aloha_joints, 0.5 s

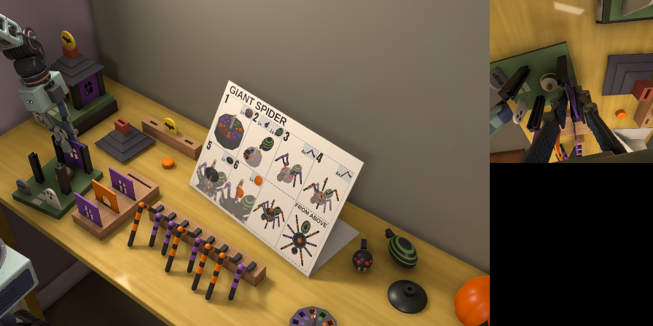R joints -43 31 -17 108 -9 49 119, 445 152 100, 3 -29 -96, 100 9 0, 18. Torso joints 337. Base. Camera -306 -869 1131, 61 40 -68, 55 -84 0
[-0.759, 0.542, -0.301, 1.888, -0.153, 0.851, 2.078, 0.13, 0.337, 0.000, 0.000, 0.000]

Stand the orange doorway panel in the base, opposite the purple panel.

[-0.762, 0.462, -0.315, 1.889, -0.164, 0.925, 2.060, 0.13, 0.337, 0.000, 0.000, 0.000]
